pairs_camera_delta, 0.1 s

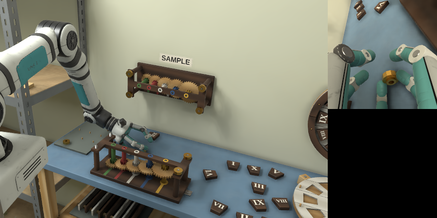R -74 148 1195, 85 52 -5, -44 76 49, 46, tips 0 -31 147, 30 -10 147, 19 25 146, -19 25 146, -30 -10 147. Base. Camera 688, 6 -90 -43

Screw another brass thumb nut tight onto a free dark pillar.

position x=-1 y=-2 z=-1 grip=+11 thumb thumb_x=+0 thumb_y=-9 thumb_z=+0 index index_x=+8 index_y=-3 index_z=+0 middle middle_x=-10 middle_y=+13 middle_z=-2 ring ring_x=+12 ring_y=+10 ring_z=-3 little little_x=-8 little_y=-3 little_z=+0 | base forward=+0 left=+0 turn_left=+0.0
